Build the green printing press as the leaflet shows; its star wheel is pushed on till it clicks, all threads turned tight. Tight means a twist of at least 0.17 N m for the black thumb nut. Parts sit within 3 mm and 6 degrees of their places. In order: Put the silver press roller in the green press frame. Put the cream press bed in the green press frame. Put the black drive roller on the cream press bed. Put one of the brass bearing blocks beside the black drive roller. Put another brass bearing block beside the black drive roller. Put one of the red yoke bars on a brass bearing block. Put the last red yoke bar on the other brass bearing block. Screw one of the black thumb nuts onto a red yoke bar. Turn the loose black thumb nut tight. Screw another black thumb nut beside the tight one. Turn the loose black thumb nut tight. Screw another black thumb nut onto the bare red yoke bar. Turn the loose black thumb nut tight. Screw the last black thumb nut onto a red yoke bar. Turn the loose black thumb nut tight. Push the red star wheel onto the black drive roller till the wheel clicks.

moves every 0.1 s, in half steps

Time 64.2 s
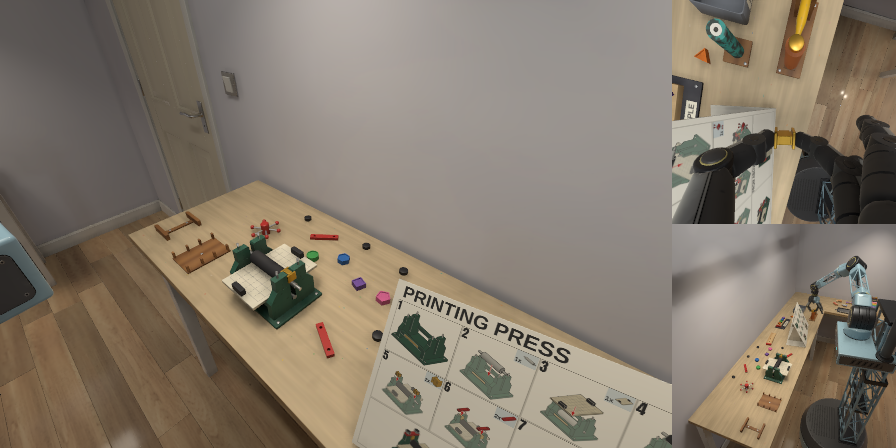C535 R582609258513599491447499415021t500477675i530601674m500522678r470601674e482476244

R431420586501472504500i500496502r500496502
R426434593501472504500i500495502r500495502
R423444596504472504500
R419452598504472504500
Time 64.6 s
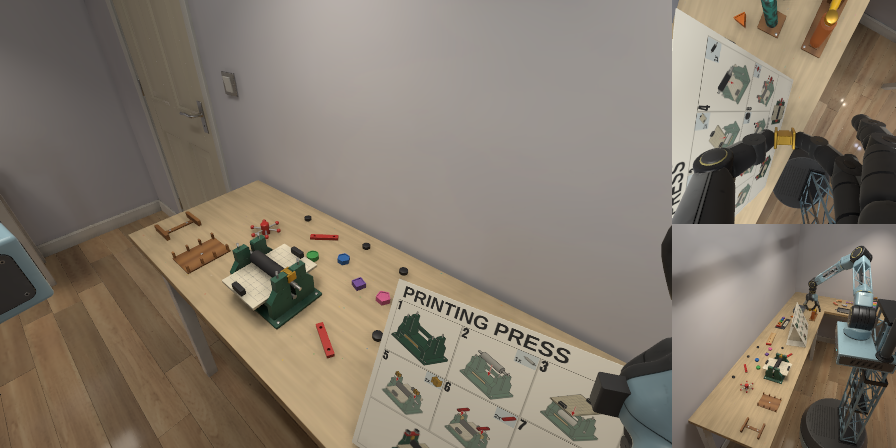C535 R566595278513599494466499406021t500477675i530596676m500522678r470595676e474458246

R418458599501470504500i500498501
R416464603501470504500
R415470605503470503500
R415474605503468503500
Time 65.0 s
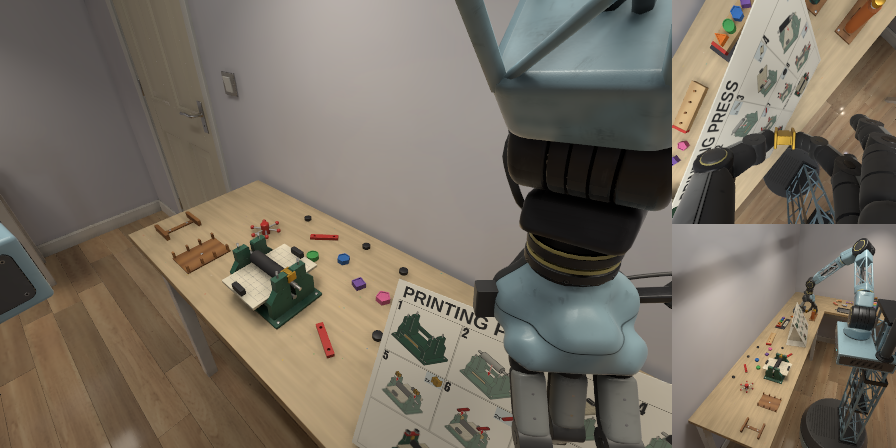C535 R548588299513599497487499401021t500477675i530595676m500522678r470595676e467445251

R413478603503468503500
R413484606503470503500
R413486606501470501500
R413488603501470501500
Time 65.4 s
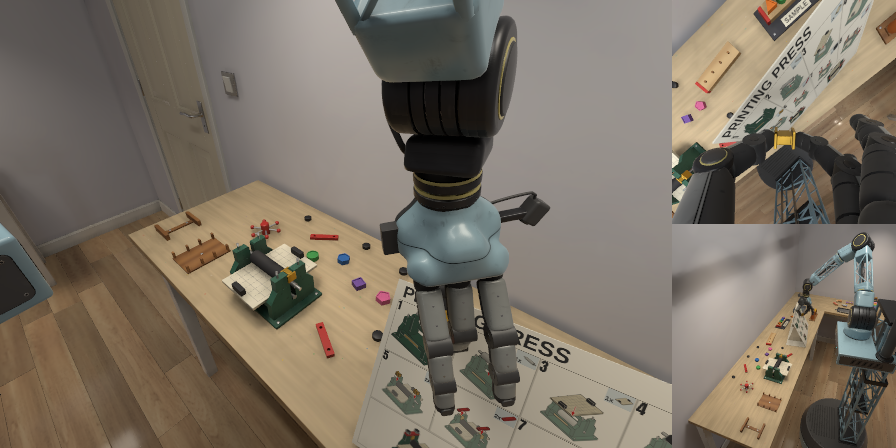C535 R530585321513599501509499400021t500477675i530594676m500522678r470595676e464436259

R412492604501470501500
R412496602501470501500
R412498602503470500500
R413500603503470500500
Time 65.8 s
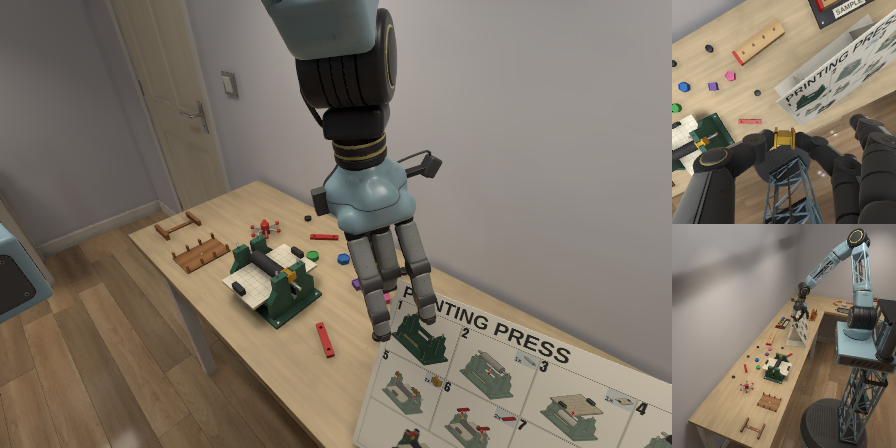C535 R511584343513599504531500405021t500477675i530594676m500522678r470595676e463430270

R413502600503472500500
R412504602503472500500
R412506602501472499500
R413510600501472499500
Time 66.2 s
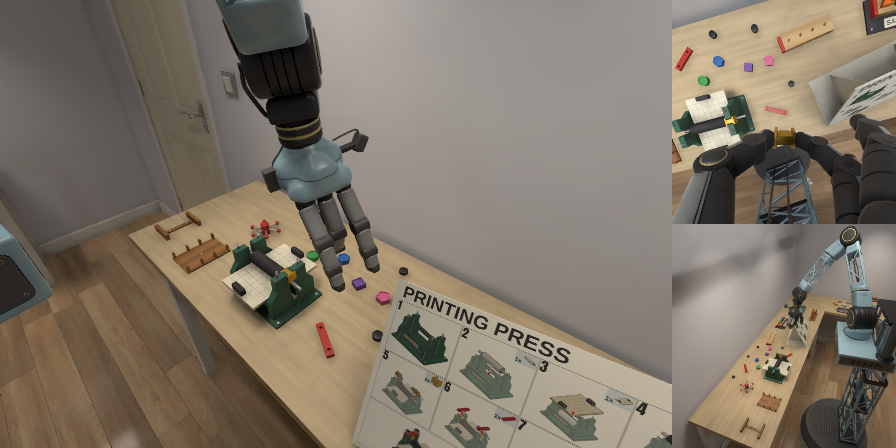C535 R492585365513599508550500413021t500477675i530594676m500522678r470595676e466428285

R413514600501474499500
R412516599501476499500
R412518599501476499500
R415522596501476499500e528526587
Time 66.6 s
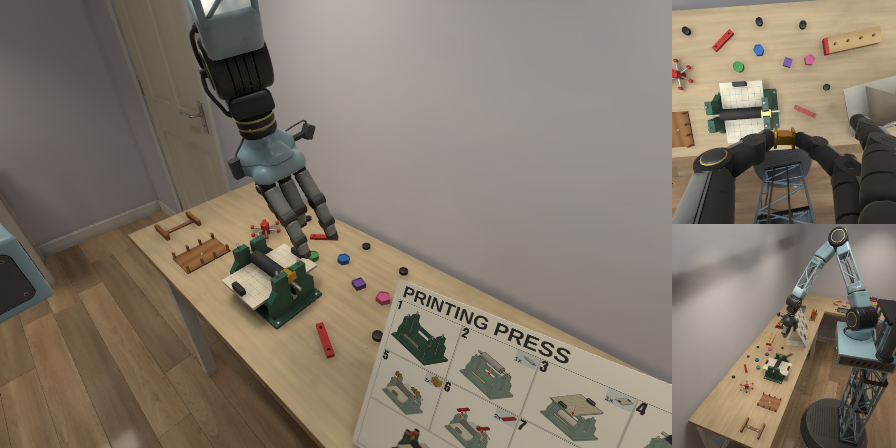C535 R473589386513599510565500424021t500477675i530594676m500522678r470595676e470429305

R418526593501478499500
R421530590503486500500
R421534588501492501500
R422542586500496500500e525554607
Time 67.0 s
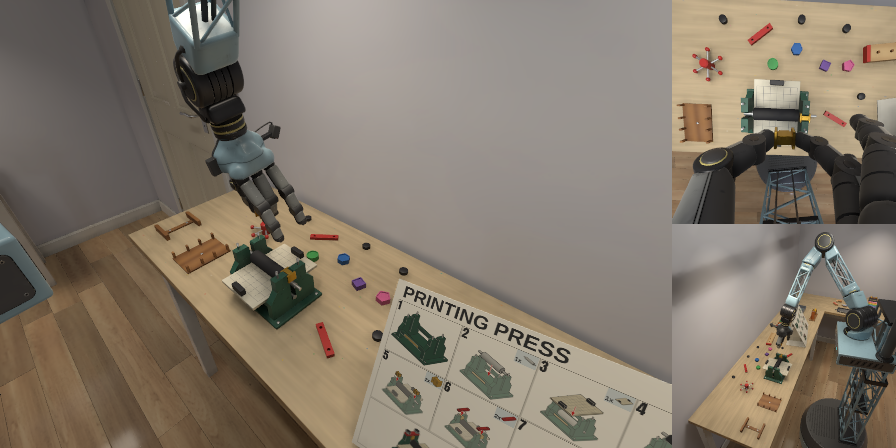C535 R456596405512599512572500431021t500477675i530594676m500522678r470595676e475437326

R425552583e525566612
R431570575e525578612
R439586564e523592608
R460590542e524592585
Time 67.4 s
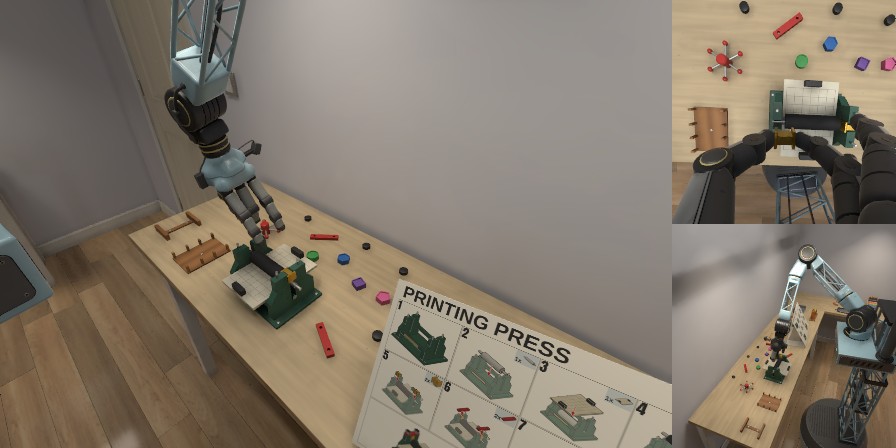C535 R443610419512599512572499431021t500477675i530594676m500522678r470595676e480454351

R483582519e524580554
R497556503
R500524497
hold
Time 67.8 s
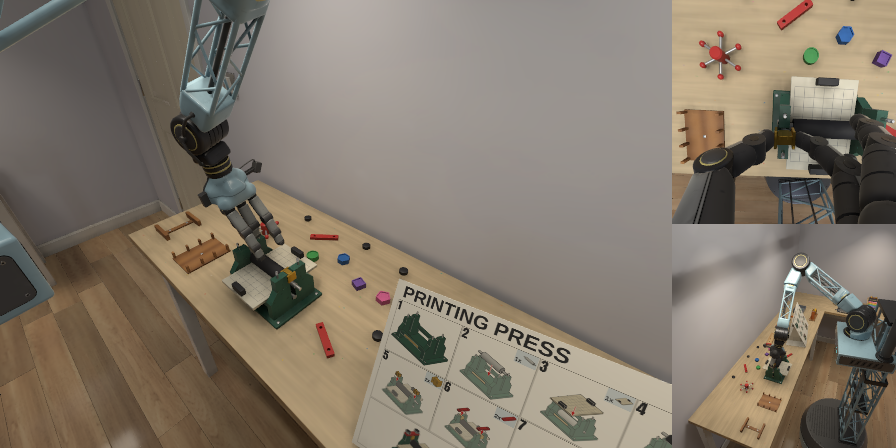C535 R441622422512599512572500431021t500477675i530594677m500522678r470595676e484466359

hold
R501498499
hold
hold
R500498497
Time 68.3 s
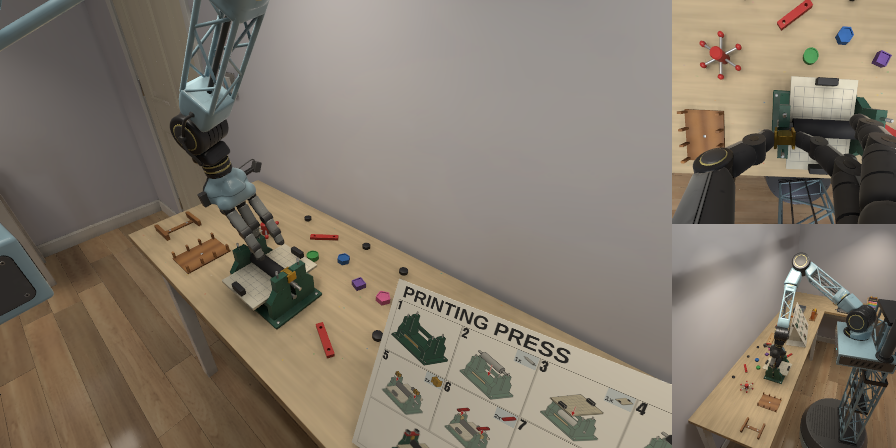C535 R441622422512598512572500431021t500477675i530594677m500522678r470595676e484465359

hold
hold
hold
hold
R499504501501500501500
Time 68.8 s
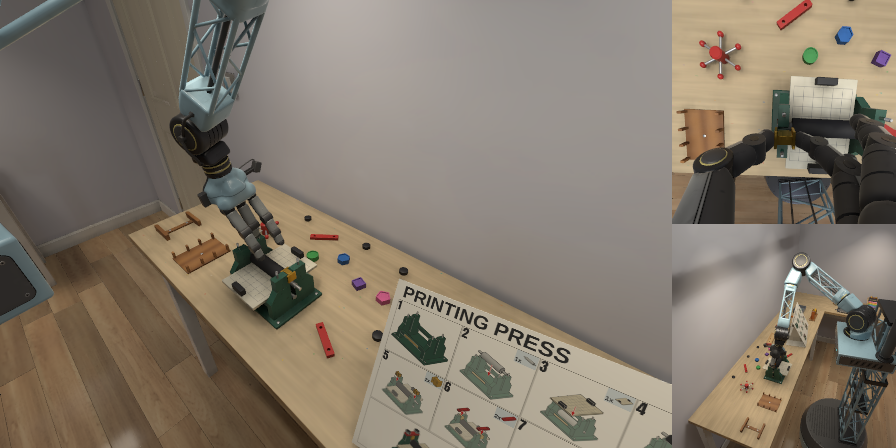C535 R441622422512598512572500431021t500477675i530594677m500522678r470595676e484465358

R497510500
R497512500
R500510500
R500508500
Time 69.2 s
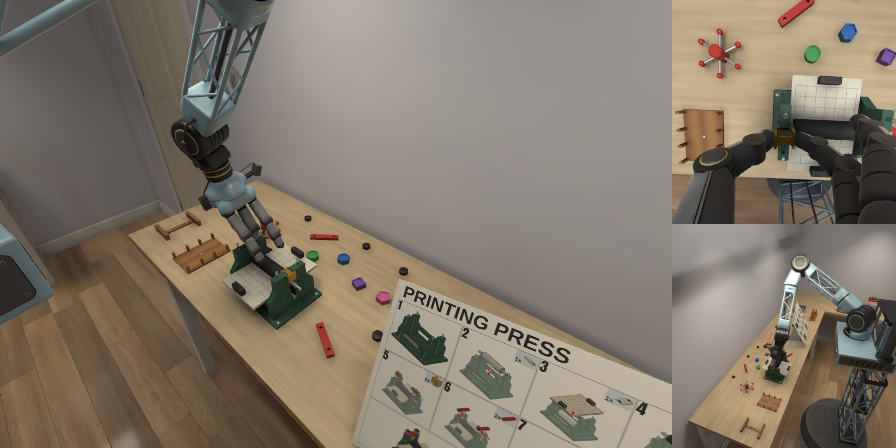C535 R441624422512598513572501431021t500477675i530594677m500522678r470595676e485467359

R500508500
R500510500
R500510500
R500508500
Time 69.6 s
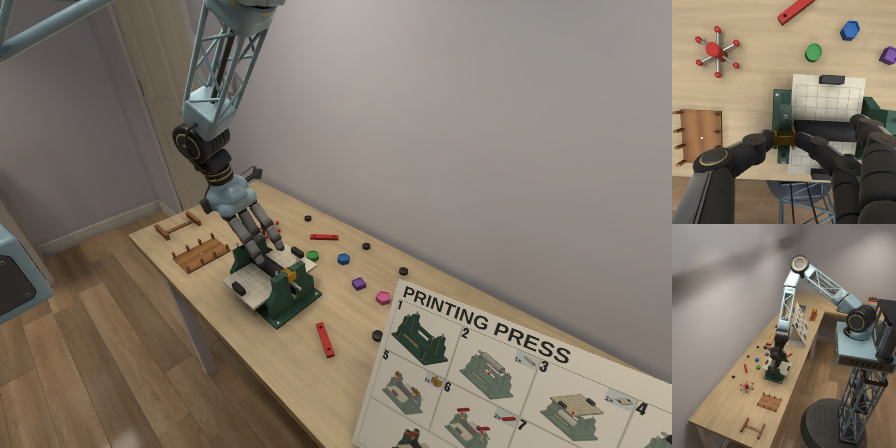C535 R441626422511599513572501431021t500477675i530594677m500522678r470595676e485469360

R500508500
R500510500
R501510501
R501508501
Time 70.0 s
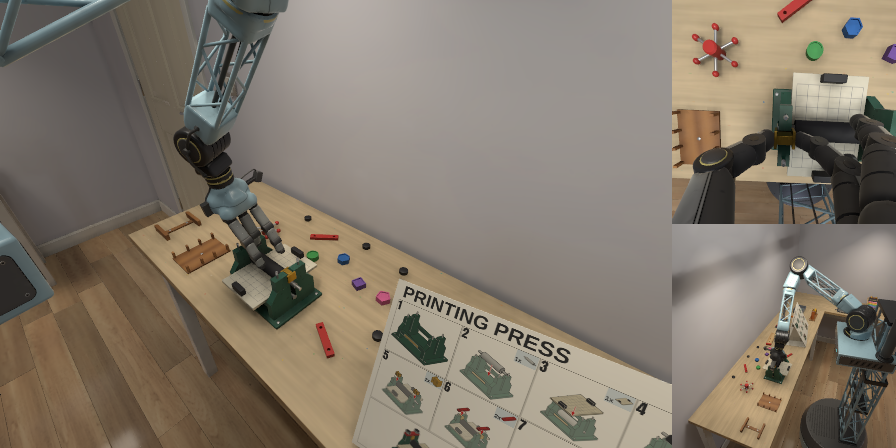C535 R441628422511599513572501431021t500477675i530594677m500522678r470595676e486471361

R500510500t500515495m500475490
R501510501t500507498m500488496
Rt500500499m500499500
Rt500499500m500501500
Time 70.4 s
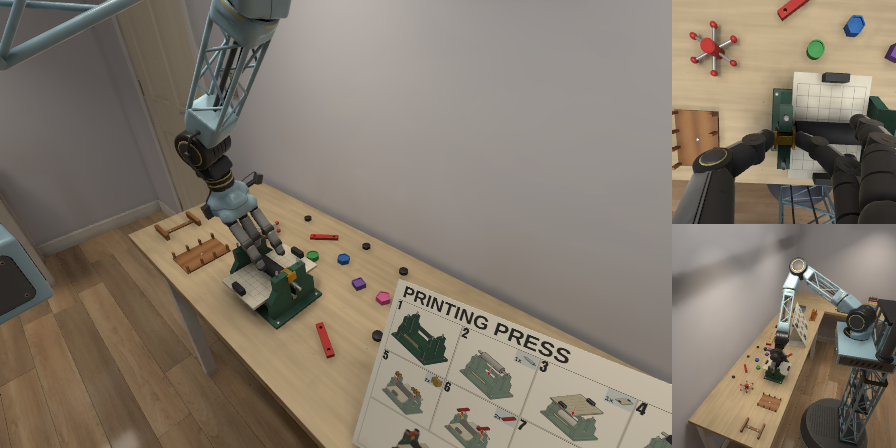C535 R441630422511599513572501431024t500476675i530594677m500523678r470595676e486473361

hold
Rt500499500m500500499
Rt500499500m500501500
R500500497t500495500i500504498m500505500r500504498
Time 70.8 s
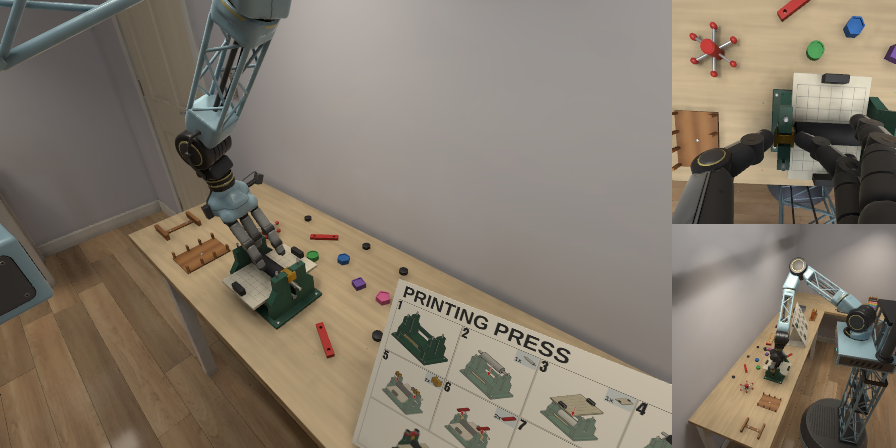C535 R441630422512598513572501431026t500475675i530594677m500524678r470595676e486473361

Rt500494500i500516491r500515492
Rt500495500i500520489r500520489
R499486499i500520488r500519488
R499462499i500515489r500515489
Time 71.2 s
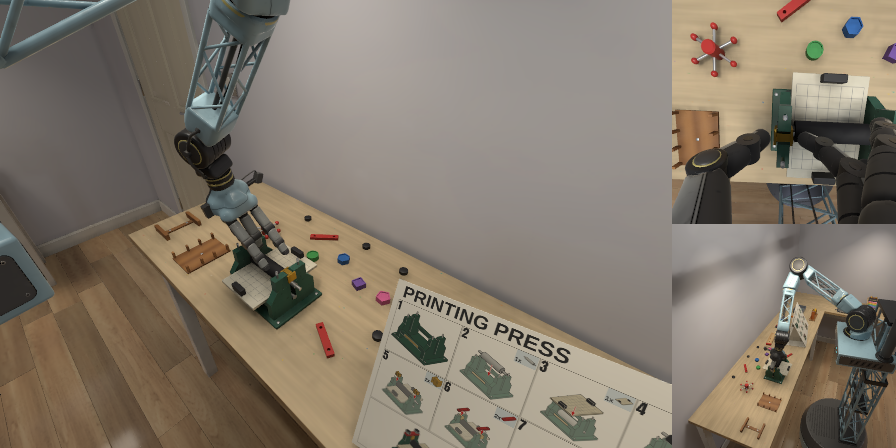C535 R441628421512598513572501431036t500469676i530616664m500529678r470615665e486472361

R499446499i500510492r500510492e489452477
R496442499r500507494
R497460497i500503497
R500482500i500501499r500502498
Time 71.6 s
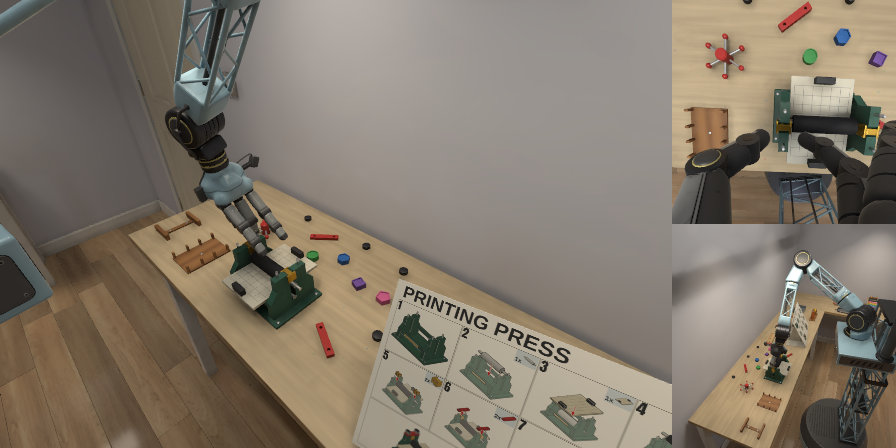C535 R440618421512598513572501431037t500469676i530623659m500529678r470624658e483462357

Ri500501499
Ri500504496
R500500500i500504497
hold
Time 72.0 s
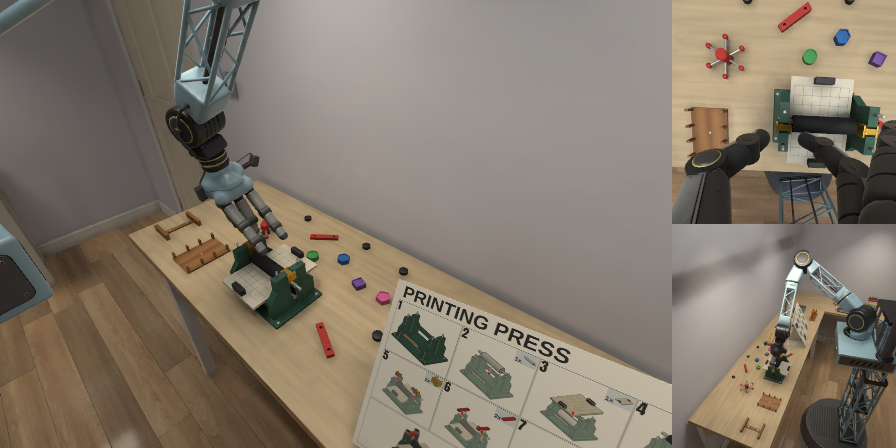C535 R440618421512598513572501431037t500469676i530624658m500529678r470624657e483462356

Ri500502498
R499500501
hold
hold
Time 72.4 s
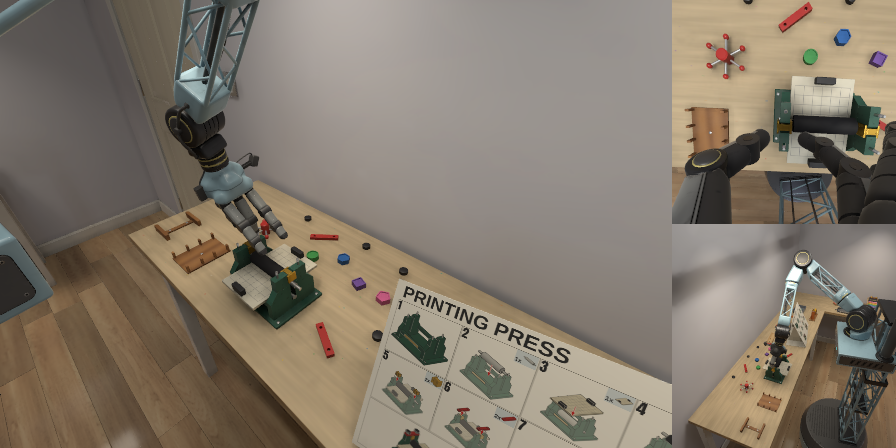C535 R440618421512598513572501431037t500469676i530625656m500529678r470624657e483462357

hold
Rt500499500m500501500
Rt500489504m500510503
Rt500469507m500531506
Rt500450503m500547503
Rt500452498m500545497
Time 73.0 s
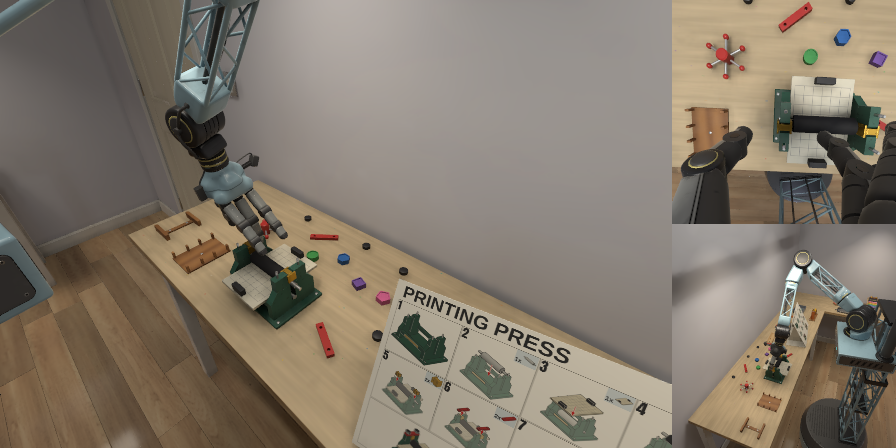C535 R440618421512598513572501431108t500435682i530625656m500566684r470624657e483462357

Rt500464494m500533494
hold
hold
Rt500496498
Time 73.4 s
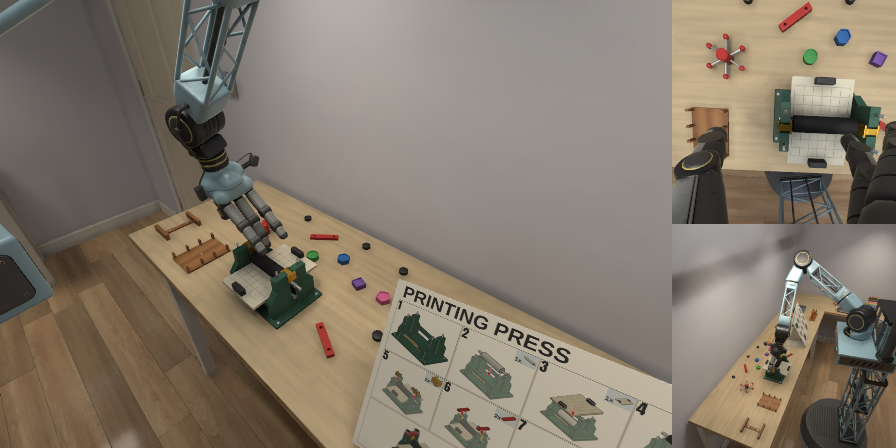C535 R440618421512598513572501431152t500409677i530625656m500590678r470624657e483462357

R500496497501496501500t500500499m500499500
R499480490501474501500t500504499m500495500
R499464482501450501500t500507500m500491500
R508462473504438501500t500509499m500490499
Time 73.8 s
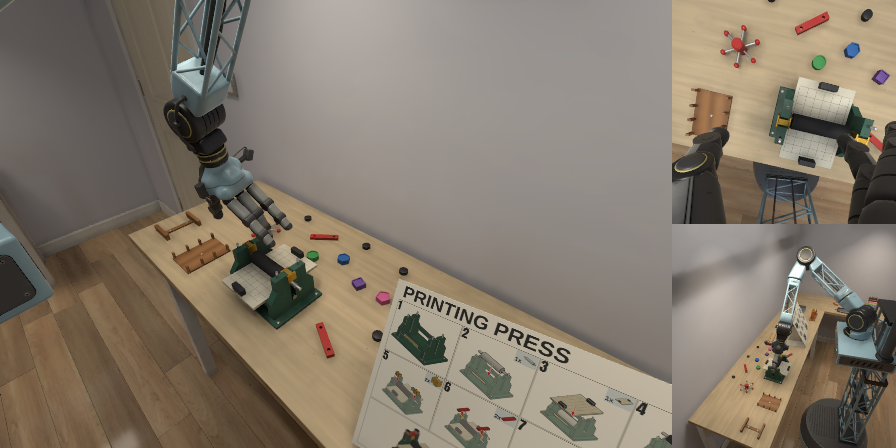C535 R440614419508598516584501446148t500413676i530625657m500584679r470624657e481456353

R520470469507436502500t500510499m500490499e498456432
R532480467510434502500t500509499m500490499
R539488468514432500500t500508500m500490500
R540492470520430498500t500507500m500489500
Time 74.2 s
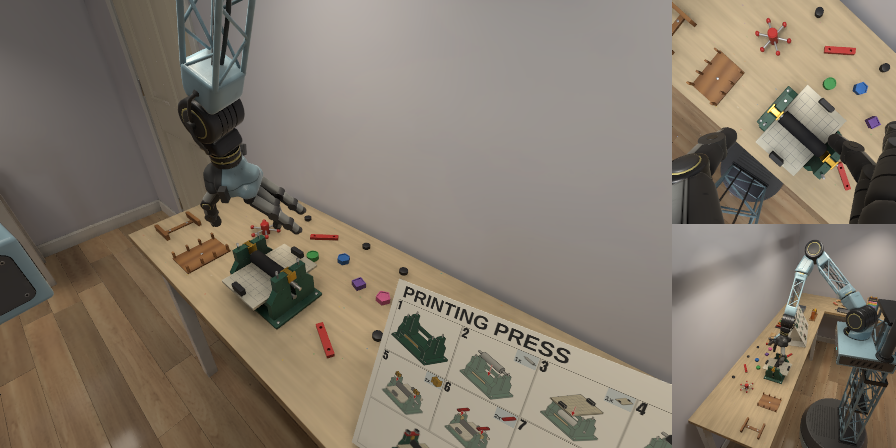C535 R447609412497596526600503499121t500425676i530625657m500570678r470624657e481447339

R544496468523424492500t500507500m500489500e507484435
R549500467526420489500t500507500m500489500e513496432
R549504467529420484500t500507499m500489500e528516420
R544508468530422477500t500508499m500489500
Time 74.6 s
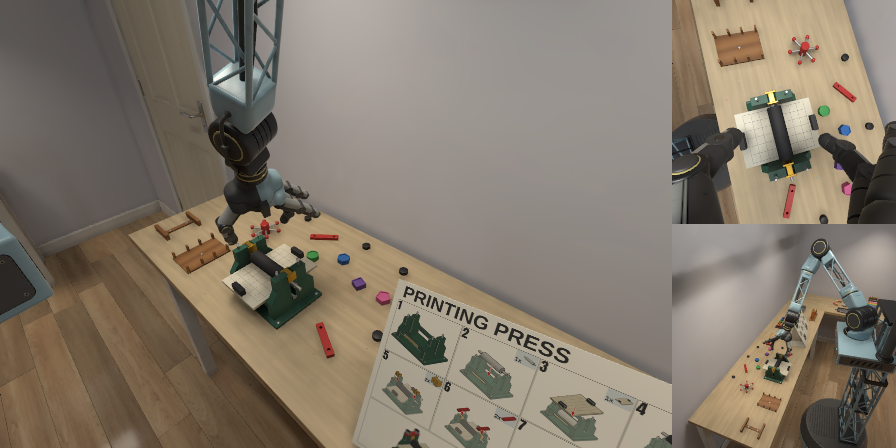C535 R456609406487591540583488554100t500433676i530625657m500556678r470624657e483446324

R543510467530424471500t500509500m500488500
R542514468530428468500t500509500m500488494
R540516470528428465500t500509500m500488489
R540516470525430459500t500509500m500489485
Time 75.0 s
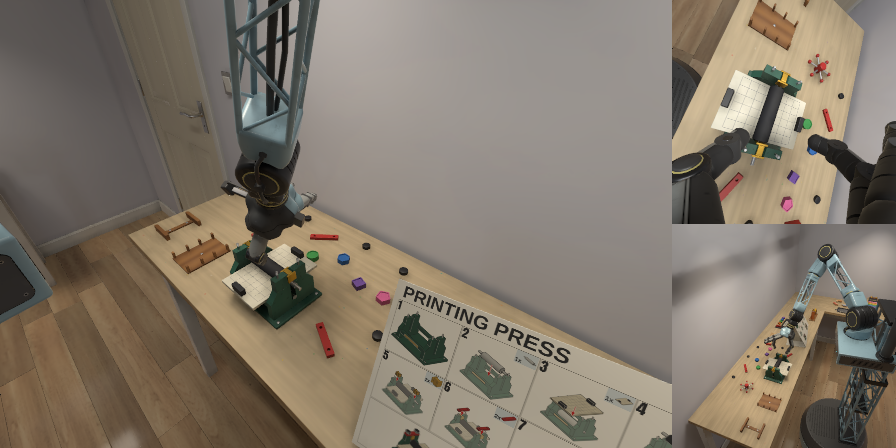C535 R465612399484585550536458583074t500442676i530625657m500540670r470624657e491456304

R539518471523432455500t500509500m500490488
R535520470522432454500t500509497m500490493
R533522468516432451500t500511492m500491497
R533522468512432449500t500511487m500498499
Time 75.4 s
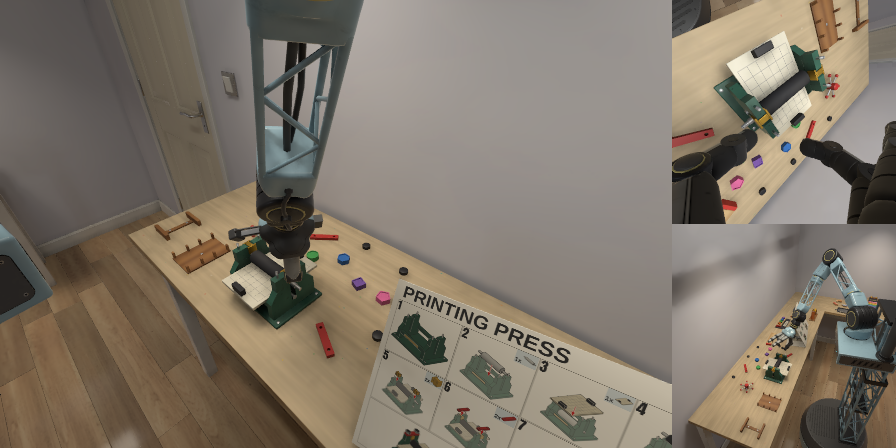C535 R472615393486582555482443580053t500453673i530625657m500529661r470624657e494464291

R532524469508432448500t500511485m500497500
R532528469502432448500t500510489m500497500
R530530468497432448500t500509494m500497500
R529530469492430449500t500507498e493474559
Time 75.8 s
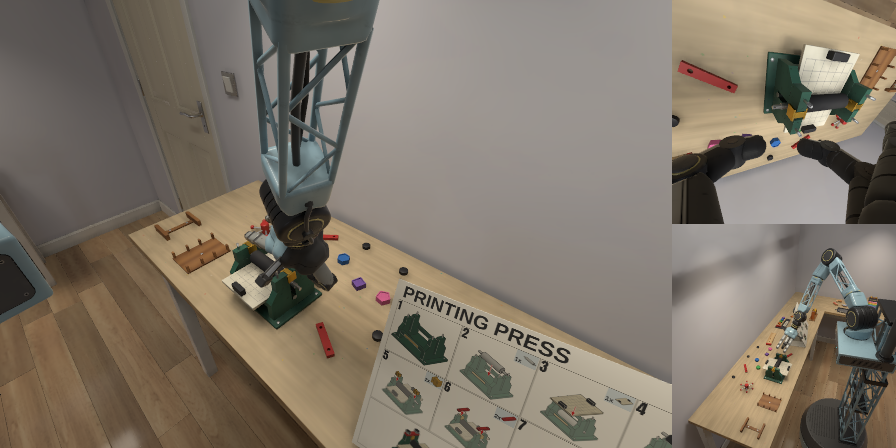C535 R479622387491585552426459554036t500466658i530625657m500526660r470624657e494463293

R526532469488430453500t500501502e489468583
R525534468484432457500t500496503i500497502m500494498r500498502e484464610
R522532474481438463500t500503500i500499500m500499500r500501500e481466618
R516530476479444470500m500501500e478472621
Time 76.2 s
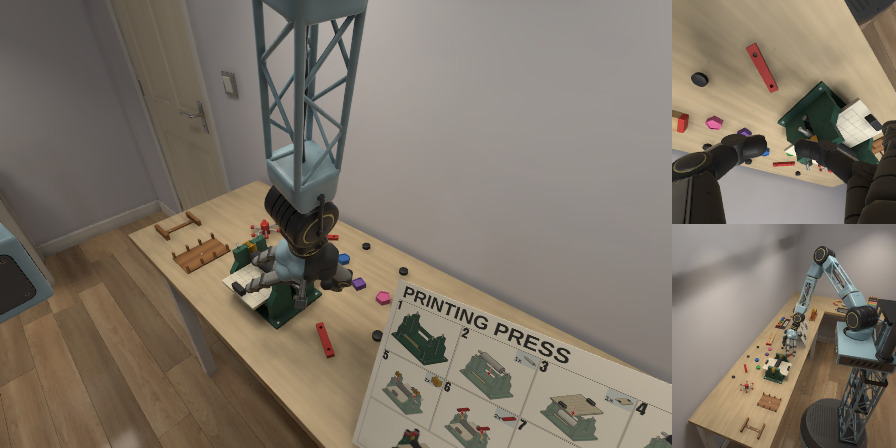C535 R485630379496592538400493506031t500468659i530623658m500523660r470624657e492458310

R513530476478448474500i500502499e474478625
R513532479475454480500i500501500
R513532482475460485500
R512538480473472490500
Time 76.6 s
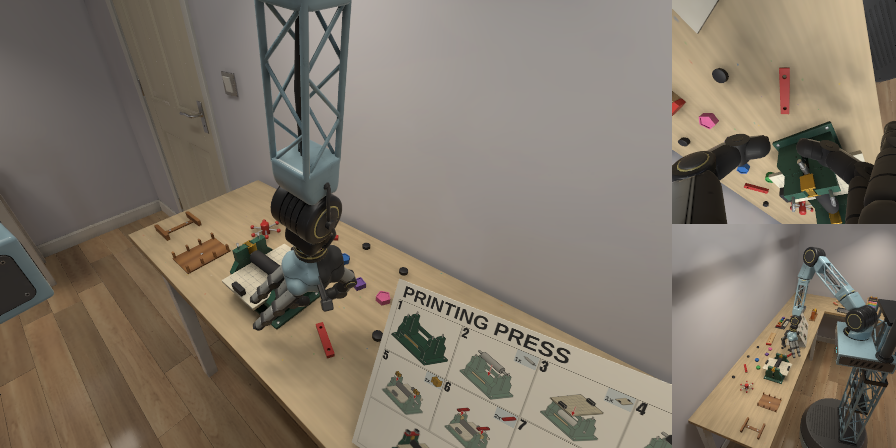C535 R488637374498597522404505472030t500472658i530625657m500525660r470625656e488456333

R510548476472488494500
R509554478469498497500
R507556482473502498500
R504554487479504498500
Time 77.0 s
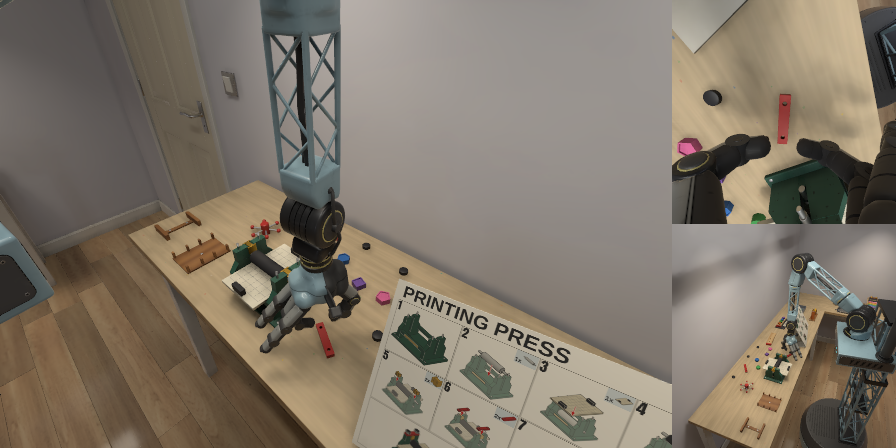C535 R490648369500600504405501469030t500472658i530624657m500525660r470625657e483463357

R500540492487504498500
R500518497493502498500
hold
hold
